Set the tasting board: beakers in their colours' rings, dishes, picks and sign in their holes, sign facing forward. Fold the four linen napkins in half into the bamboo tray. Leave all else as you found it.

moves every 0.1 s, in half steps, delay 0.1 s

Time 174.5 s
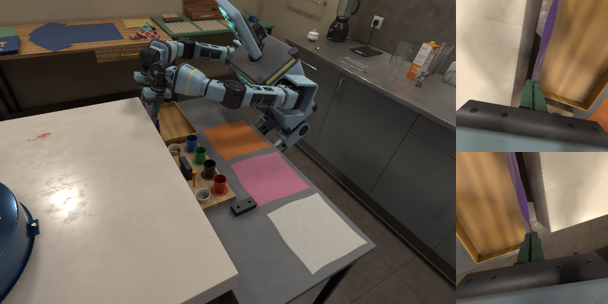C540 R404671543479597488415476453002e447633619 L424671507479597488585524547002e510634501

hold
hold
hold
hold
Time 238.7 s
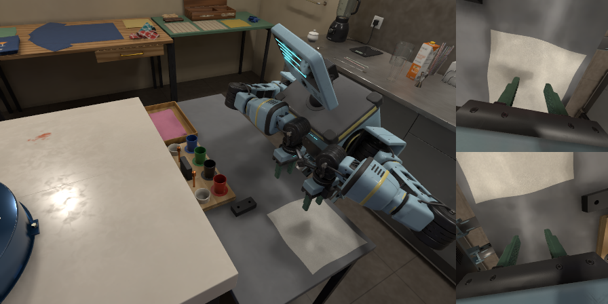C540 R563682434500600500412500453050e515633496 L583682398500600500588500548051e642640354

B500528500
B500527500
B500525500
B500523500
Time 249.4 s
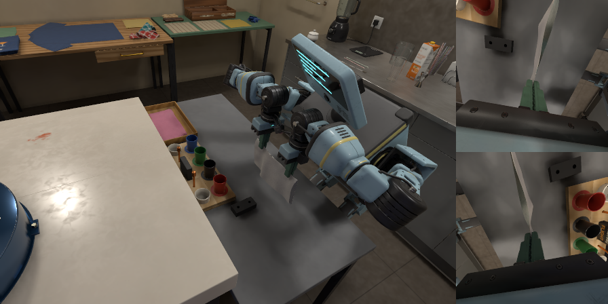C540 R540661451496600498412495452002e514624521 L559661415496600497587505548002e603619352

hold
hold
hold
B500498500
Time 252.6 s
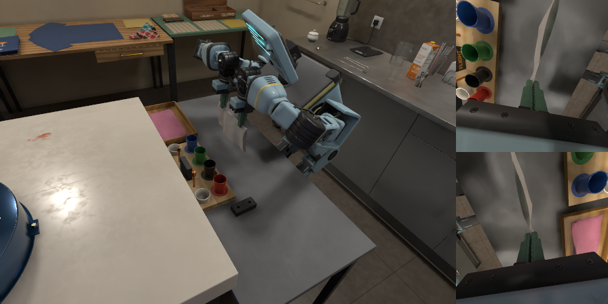C540 R500661522496600498413495451002e475624590 L520661487496600497587505549002e565619422

B500462501
B501463501
B501463500
B500464500
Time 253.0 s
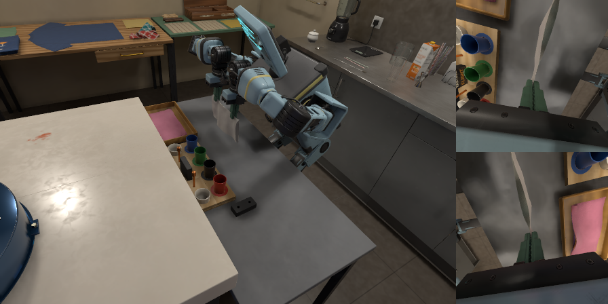C540 R492661537496600498413495451002e466624605 L512661501496600497587505549002e557619437

B500465500
B500467501
B500468501
B500469500
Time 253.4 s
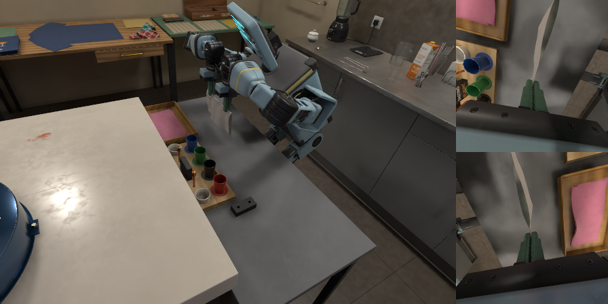C540 R485661550496600498413495451002e459624618 L504661514496600497587505549002e549619451

B501471500
B501473500
B500475500
B500476500
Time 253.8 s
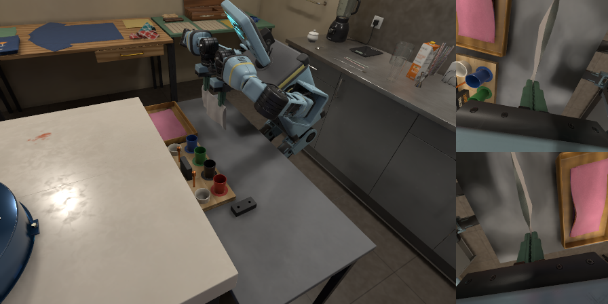C540 R478661561496600498413495451002e452624630 L498661525496600497587505549002e543619462

B500478501
B500480501
B500483500
B500485500
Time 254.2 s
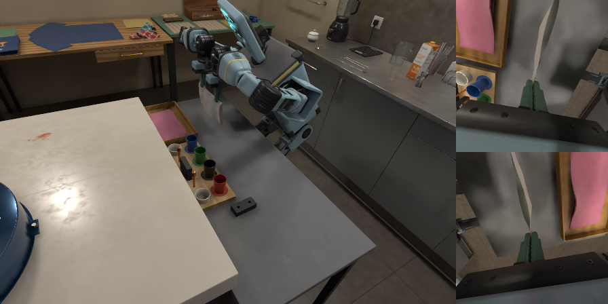C540 R474661569496600498413495451002e447624638 L494661533496600497587505549002e538619470

B500487500
B500489500
B500492500
B500495500
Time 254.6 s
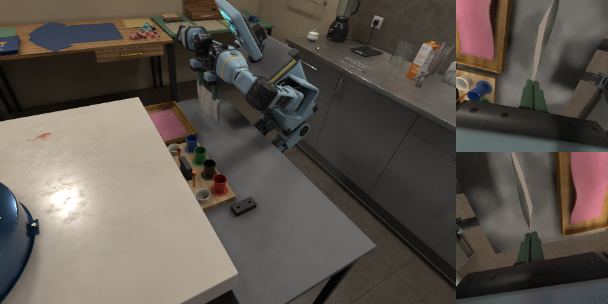C540 R471661574496600498413495451002e444624643 L491661538496600497587505549002e535619476

B500497500
hold
hold
hold
R494500496 L494500496
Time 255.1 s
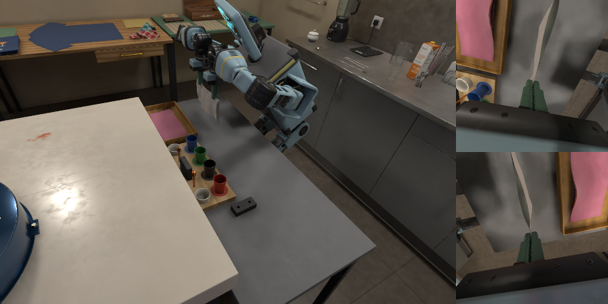C540 R471661575496600498413495451002e444624645 L491661539496600497587505549002e535619477

R486500493 L486500493
R480500489498500501500 L481500491498500501500
R474500488499500503500 L474500488499500503500
R466500485499500503500 L466500485499500503500
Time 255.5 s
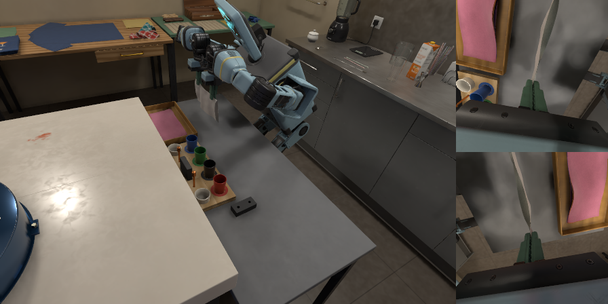C540 R468661573496600498413495451002e444625644 L488661538496600497587505549002e534619477

R460500481499500503500 L458500480499500503500
R452500478498500505500 L452498478497500503500
R446498474 L447498476498500505500
R444498473497500503500e499500489 L442500474498500505500e488500512
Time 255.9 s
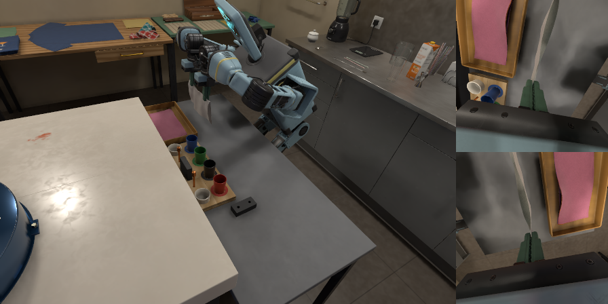C540 R459661569493600497413493451002e443626643 L479661534494600496587507549002e532621478

R440500470495502504500e501498488 L440500470497500503500
R440498470496500506500 L438498471498500505500
R441498472498500505500 L439500473498500505500
R438498471498500505500 L440500470498502505500
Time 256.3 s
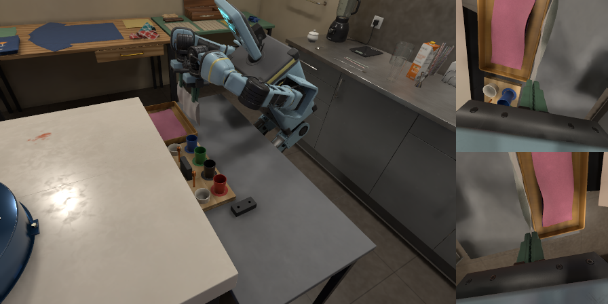C540 R446661563491599495413490451002e443627639 L466660528491599495587510549002e528622481

R438498471497500503500 L440498470496502506500
R440498470495500504500 L439500473
R440500470496500506500 L439500473497500503500e478500528
R440500470498502505500e507496472 L439498473498500505500
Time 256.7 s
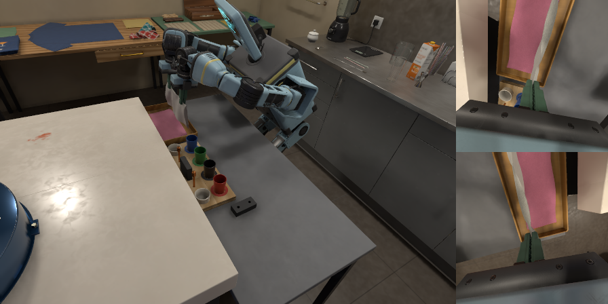C540 R433660556488599493414487452002e443628634 L453660521488599493587514548002e523624486

R441498472498500505500e508494470 L441496472496500506500
R443496471496500506500e507500468 L441500472498500505500
R444498473e509500463 L442500474498500505500
R446500474497500503500 L444498475
